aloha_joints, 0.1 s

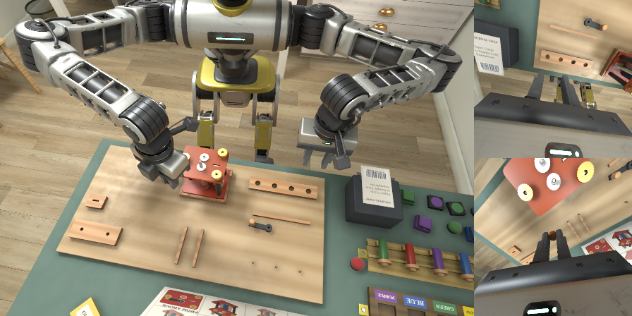R joints 112 29 -104 91 -72 86 -91, 468 -114 172, 1 0 -100, 50 87 0, 14. L joints 99 53 -82 111 101 -102 -128, 402 218 184, 0 0 -100, -13 -99 0, 32. Torso joints 342. Base. Camera 758 60 742, -53 -4 -84, -7 100 0
[1.727, 0.931, -1.431, 1.935, 1.757, -1.780, -2.240, 0.29, 1.954, 0.509, -1.820, 1.592, -1.249, 1.508, -1.587, 0.13, 0.342, 0.000, 0.000, 0.000]

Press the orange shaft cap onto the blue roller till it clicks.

[1.726, 0.931, -1.432, 1.936, 1.756, -1.779, -2.239, 0.29, 2.020, 0.481, -1.794, 1.699, -1.183, 1.517, -1.456, 0.00, 0.342, 0.000, 0.000, 0.000]
